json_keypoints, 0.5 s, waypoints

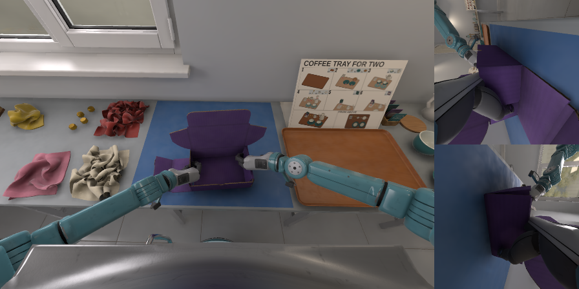R 464 -118 814, 72 15 -68, -17 99 4, 9, tips 18 39 124, 21 64 124, 4 62 124. L 422 103 807, 77 4 -64, -5 100 0, 0, tips 13 -40 123, 21 -51 125, 2 -52 124. Base. Head 0 56. Camera 110 2 1427, 56 0 -83, 0 -100 0
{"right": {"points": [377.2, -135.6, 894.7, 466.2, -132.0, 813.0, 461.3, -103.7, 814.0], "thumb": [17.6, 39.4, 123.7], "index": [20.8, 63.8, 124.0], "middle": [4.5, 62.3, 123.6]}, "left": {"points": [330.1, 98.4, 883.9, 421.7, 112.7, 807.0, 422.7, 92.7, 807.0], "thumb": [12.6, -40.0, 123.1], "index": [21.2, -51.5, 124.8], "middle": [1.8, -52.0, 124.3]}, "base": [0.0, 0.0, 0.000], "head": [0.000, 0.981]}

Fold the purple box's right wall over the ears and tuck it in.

{"right": {"points": [380.2, -136.6, 892.7, 468.4, -128.7, 811.1, 465.1, -109.0, 811.9], "thumb": [19.6, 70.6, 108.0], "index": [19.8, 47.0, 118.2], "middle": [4.5, 54.0, 120.9]}, "left": {"points": [333.1, 97.4, 881.9, 424.7, 111.7, 805.0, 425.6, 91.7, 805.0], "thumb": [19.2, -70.1, 108.1], "index": [18.8, -32.0, 113.9], "middle": [4.5, -41.4, 118.9]}, "base": [0.4, -0.4, -0.001]}
